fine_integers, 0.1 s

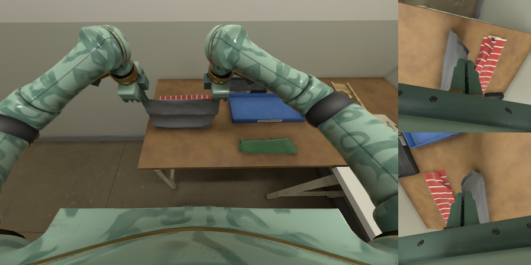R 506 -60 198, 27 -1 -96, -96 -2 -27, 2. L 501 202 197, 26 1 -97, 97 1 26, 2. Base. Head 0 58. Camera 140 0 546, 53 0 -85, 0 -100 0
50579,-5951,19846,-20994,20637,-2992,240,50147,20191,19735,20737,20942,2829,240,0,0,0,16,10120

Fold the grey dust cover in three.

52105,-5941,18383,-20846,20494,-3244,285,51672,20301,18370,20591,20796,3077,203,5,-1,0,32,10116
